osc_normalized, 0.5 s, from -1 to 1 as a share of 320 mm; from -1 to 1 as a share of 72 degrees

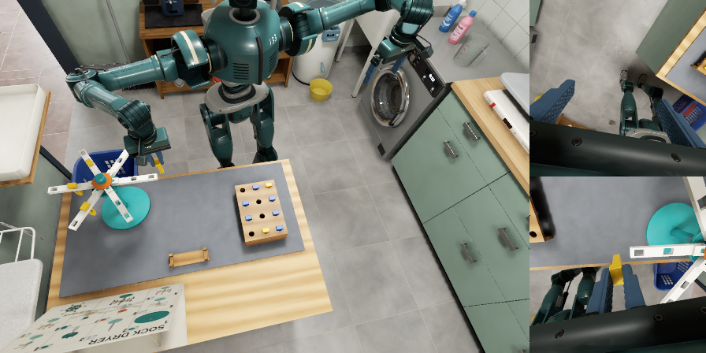R 310 -444 316, 1 0 -100, -14 -99 0, 15. L 414 301 463, 0 0 -100, 0 -100 0, 110. Base. Camera 847 -429 1070, -39 29 -87, 49 87 7

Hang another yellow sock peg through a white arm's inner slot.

[-0.302, -0.271, 0.001, 0.002, 0.000, -0.430, 1.00, 0.000, 0.000, 0.000, 0.000, 0.000, 0.000, -1.00, 0.000, 0.000, 0.000]
